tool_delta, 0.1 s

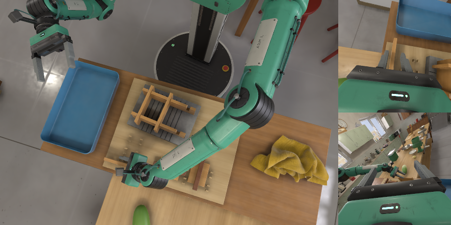R -342 647 275, 24 7 -97, -90 38 -20, 110. L -202 940 14, -68 70 21, 29 0 96, 34. Camera 1051, -2 97 22, 100 2 0

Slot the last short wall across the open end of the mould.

R500499500500500500500 L500498502501500500500
